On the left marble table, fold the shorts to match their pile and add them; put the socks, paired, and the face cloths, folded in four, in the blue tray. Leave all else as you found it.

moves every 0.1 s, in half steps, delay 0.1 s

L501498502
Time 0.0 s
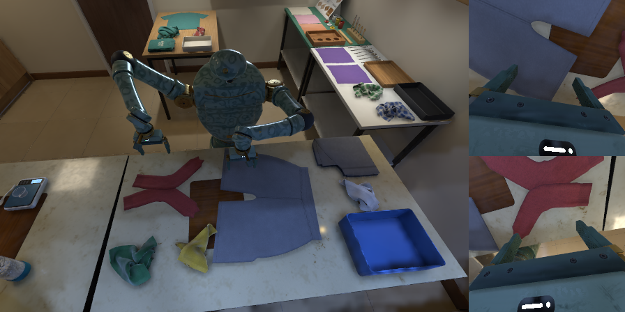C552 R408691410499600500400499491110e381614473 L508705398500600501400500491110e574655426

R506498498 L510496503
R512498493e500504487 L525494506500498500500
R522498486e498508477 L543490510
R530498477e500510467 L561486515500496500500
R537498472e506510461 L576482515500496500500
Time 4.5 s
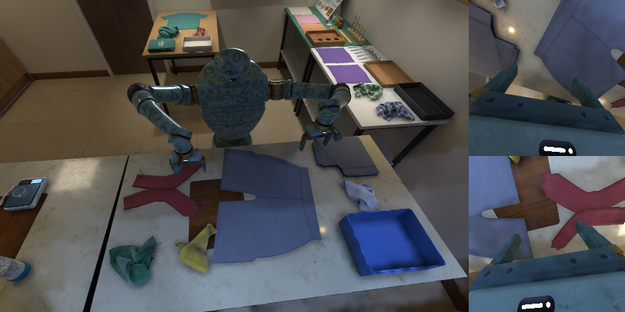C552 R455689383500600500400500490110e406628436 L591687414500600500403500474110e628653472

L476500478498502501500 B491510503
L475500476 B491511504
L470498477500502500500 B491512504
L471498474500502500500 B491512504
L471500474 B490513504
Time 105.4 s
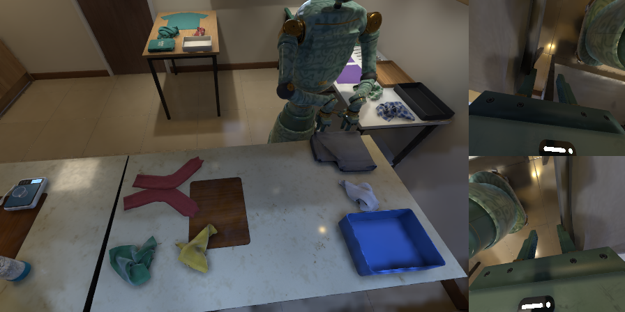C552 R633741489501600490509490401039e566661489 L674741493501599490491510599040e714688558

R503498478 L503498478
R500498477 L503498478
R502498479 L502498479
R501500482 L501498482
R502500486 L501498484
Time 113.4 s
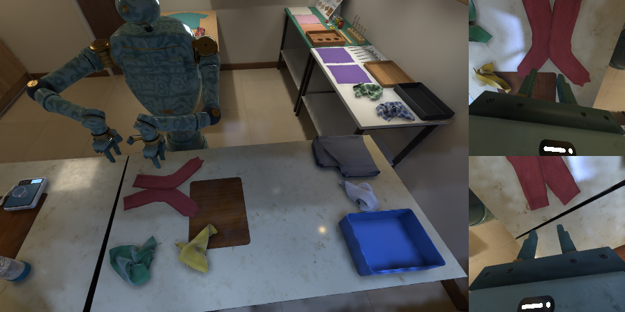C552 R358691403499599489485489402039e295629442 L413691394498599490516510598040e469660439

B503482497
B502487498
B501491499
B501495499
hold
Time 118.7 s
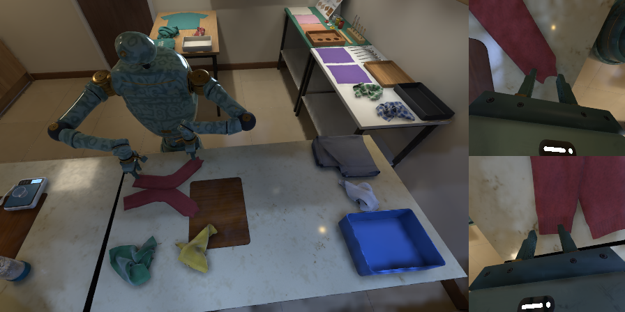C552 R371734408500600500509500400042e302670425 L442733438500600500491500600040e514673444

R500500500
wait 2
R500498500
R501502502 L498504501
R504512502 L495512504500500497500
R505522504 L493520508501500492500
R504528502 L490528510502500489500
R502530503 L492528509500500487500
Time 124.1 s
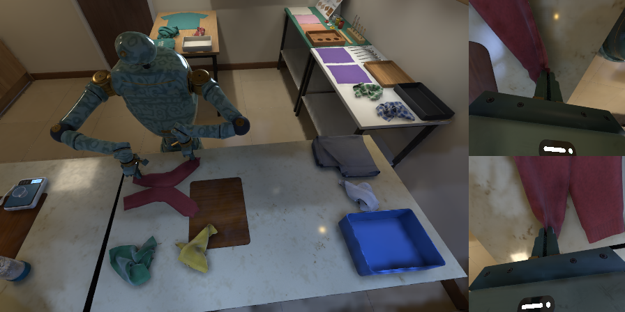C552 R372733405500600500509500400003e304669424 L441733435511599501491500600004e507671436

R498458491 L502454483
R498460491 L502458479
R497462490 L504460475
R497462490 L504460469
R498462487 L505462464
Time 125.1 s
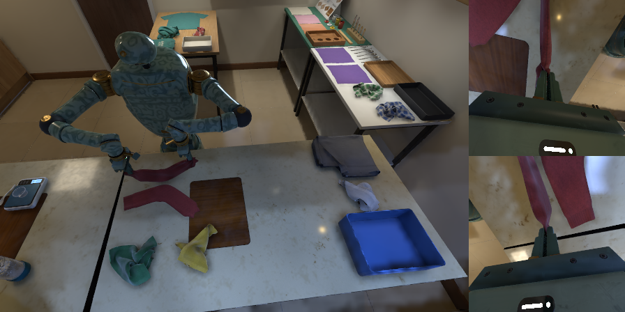C552 R371715398501600500509500400003e303657422 L443713418511599501491500600004e508657434

R498486484 L506486451
R497494482 L504494452
R497502480 L504500452
R497510480 L504508452
R499514478 L504512452
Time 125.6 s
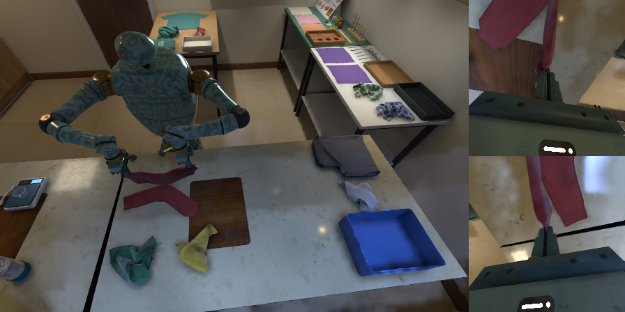C552 R370713393501600500509500400003e304656422 L444711404510599501491500600004e506657432

R499518476 L503516450
R500520473 L502518449
R500524473 L500520450
R501526474 L500522450
R499526476 L500524453
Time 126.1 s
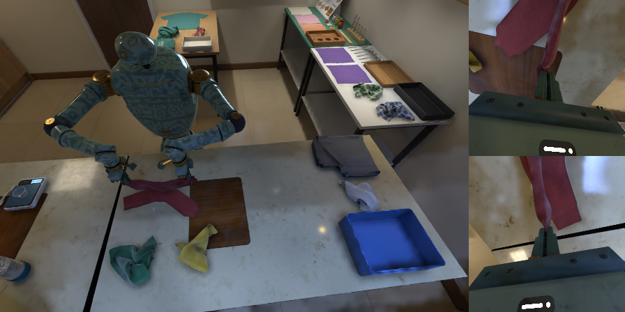C552 R370719386501600500509500400003e306660421 L445716391510599501491500600004e501661429

R498528474 L501524454
R498526474498500501500 L499524456
R500526477 L500526457
R500526477 L499528458
R500528477 L500530460
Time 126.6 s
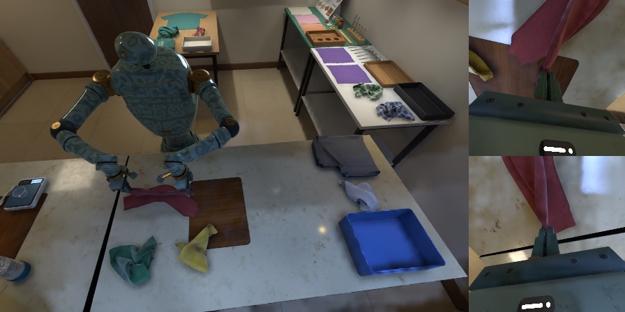C552 R369727379500600500509500400003e311666420 L445724377510599501491500600004e492667425

R499528478 L498530461
R499530478 L500532463
R500532480 L498536464
R500532480 L498538464
R500530480 L498536467
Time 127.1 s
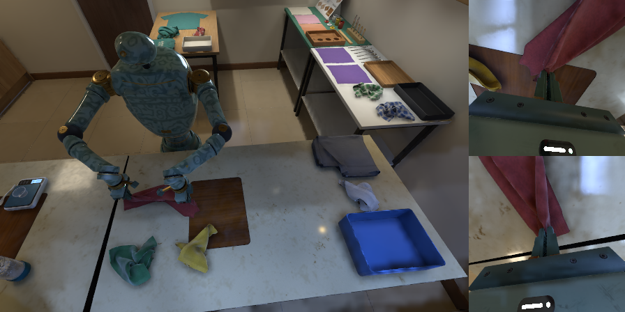C552 R369734373500600500509500400003e315670420 L445733368510599501491500600004e486672423

R500528483 L498532471
R500522487 L500526480
R501514492 L498518487
R500506497 L498508494500500500500
L499502498
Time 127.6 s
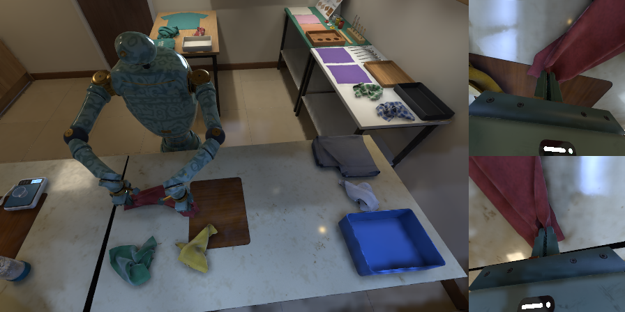C552 R369741369500600500509500400003e319674420 L444740362510599501491500600004e477676421

hold
hold
hold
R496504505 L503506508
R493510508500500500516 L504512512500500500516
R496508501 L504508502
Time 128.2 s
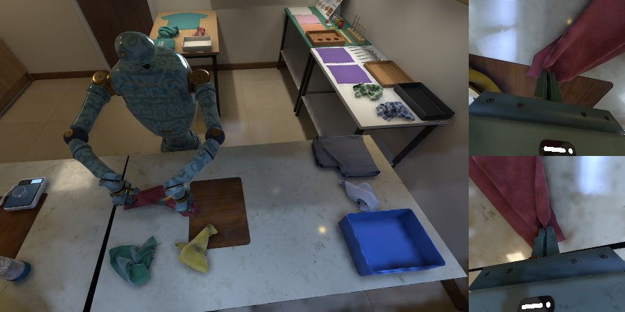C552 R368742370500600500509500400009e318675420 L445742363510599501491500600018e478677422

R500502490500500500531 L502502489500500500522
R502498483 L501498482
R502498483500500500504 L502498483500500500504
R502498489 L500496490
R501498494500500500500 L499496496
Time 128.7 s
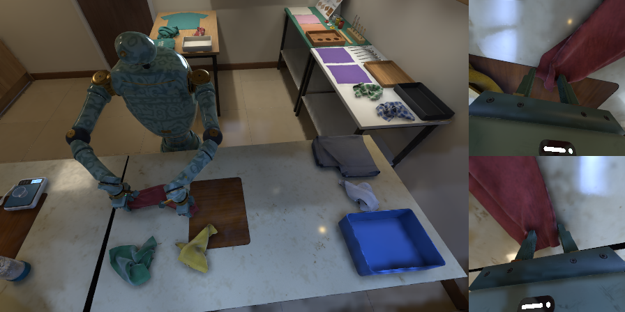C552 R369742366500600500509500400044e322675419 L445742359510599502491499600044e474676421

hold
hold
hold
R500490497 L500490497
R501478494 L500480493
R500466493 L501466492
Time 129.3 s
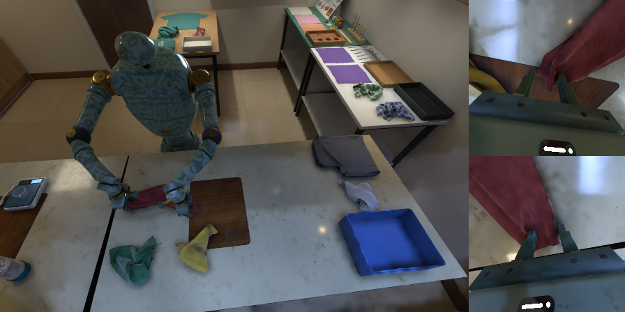C552 R369740365500600500509500400044e322674419 L445740358510599501491499600044e473675420

R500458493 L501458494500500500503
R499452496 L502452499498494501500
R498450501 L504452505498490504503
R496450508 L509448516498484504500
R494450515 L516448528499480506505
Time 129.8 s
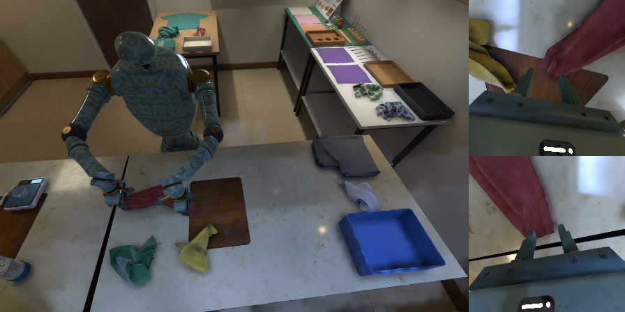C552 R368728365500600500509500400044e320668418 L446728358508600501484500599050e479670420

R491448522 L524448542498476507500
R488446527 L531448554499476508504
R485446534 L537448567500476507500
R483446538 L541448574500478507500
R484456535 L536458568499482506500
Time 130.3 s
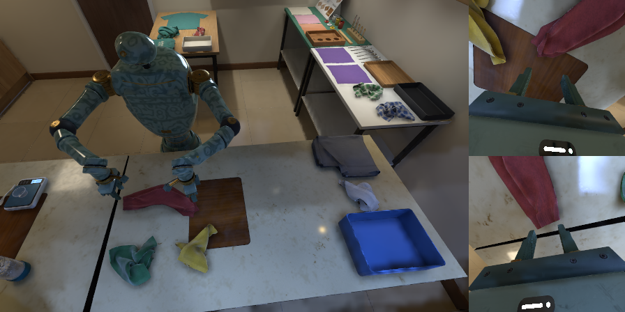C552 R365714372500600499509499400044e311660419 L455714373502600500464501593059e500663429

R489468528 L528468554501486504500
R494484515 L514484529
R496494505 L506494511
L501500502
hold
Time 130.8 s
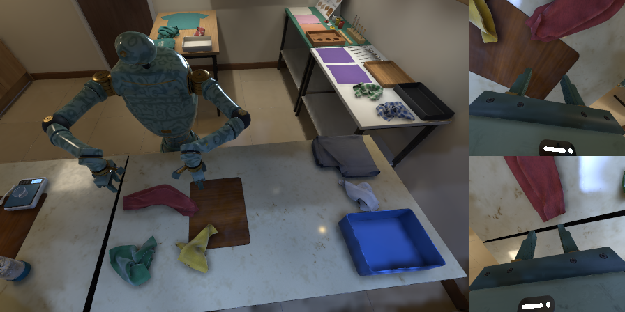C552 R363710376500600500509500400044e307657420 L458710380500600500458500591059e507661433

hold
hold
L486498501498494501500
L470500503495488504503
L451500504494482505500
L439502505492476506500
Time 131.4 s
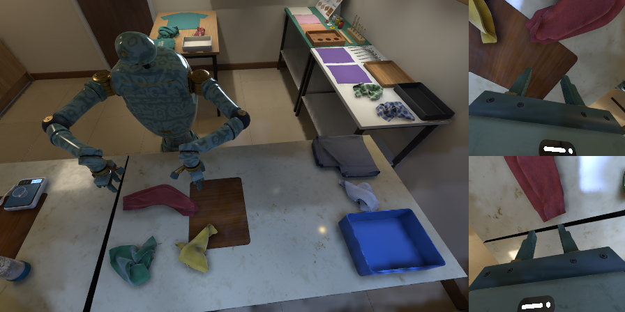C552 R363710376500600500509500400044e307657420 L454710380498600498452501588062e505661432

L432506506490470507500
L428510507489468508500
L429512505489468508500
L432514503489468508500
L438518504489468508500
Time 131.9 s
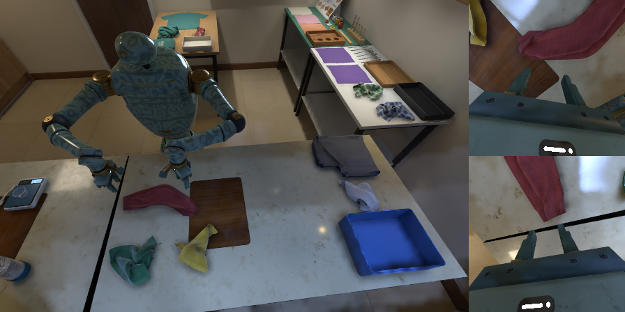C552 R363710376500600500509500400044e307657420 L436712382494599488430505571062e499662428

L442520503489468508503
L447522502489468508500
L451524501489468508500
L456526501489468508500
L460526500489468508500
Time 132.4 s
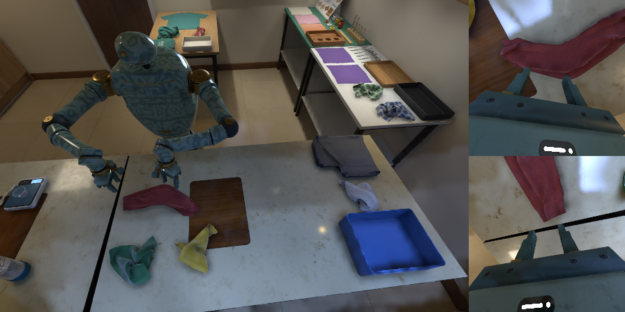C552 R363710376500600500509500400044e307657420 L422719382493597476412505546065e491666424

L466528501489468508500
L470528500489468508500
L474530499489470508500
L479534498490474507500
L482544496494484505500
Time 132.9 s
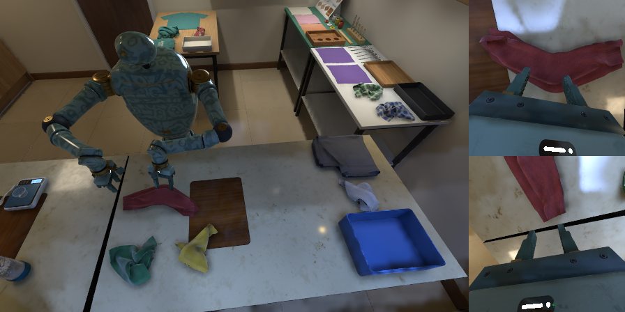C552 R363710376500600500509500400044e307657420 L413727382494593465402501519065e485672423

L484554499
L490554500
L493546500500500500500
L498534501
L498524501
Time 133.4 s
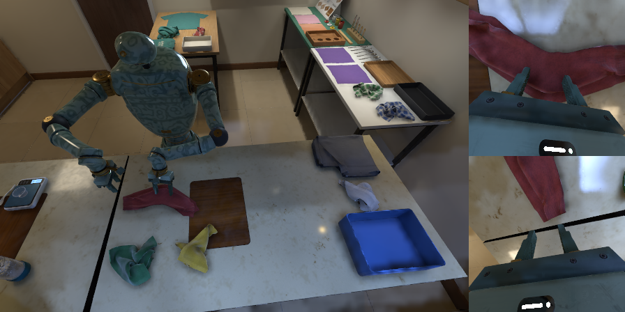C552 R363710376500600500509500400044e307657420 L410740381495593463401500513065e481680424

L500514500
L500506500
hold
hold
hold
L501504502
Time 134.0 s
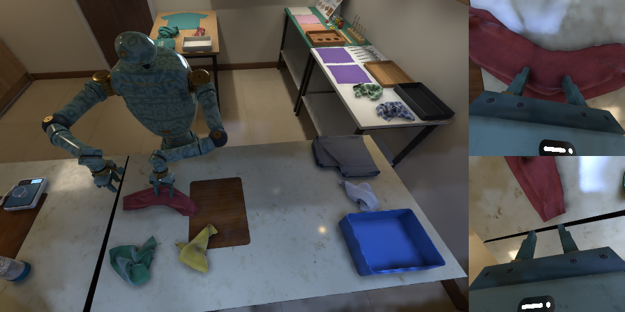C552 R363710376500600500509500400044e307657420 L410743381495593463401500514065e480681425

L501508502500500500490
L501506502500500500490
hold
hold
L501506502500500500490
